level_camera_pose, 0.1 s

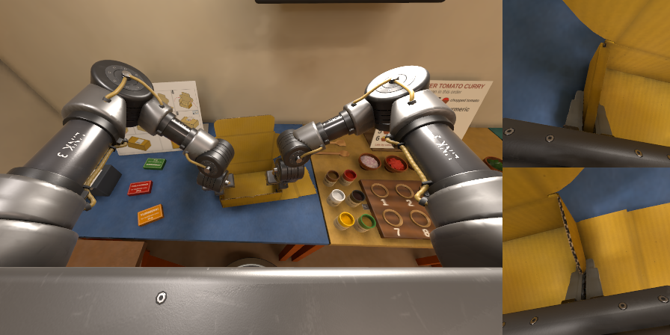R 105 609 366, -4 94 34, 99 0 13, 3. L -121 603 345, -5 92 40, 99 -1 14, 10. Base. Head 0 54. Camera 626, 0 81 59, 100 0 0
R526652341496594534599500513003 L470651336495592540599499514010 B500500500 E500500

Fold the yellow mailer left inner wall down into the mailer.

R526655342496594534599500513000 L469656338494589544599500514009
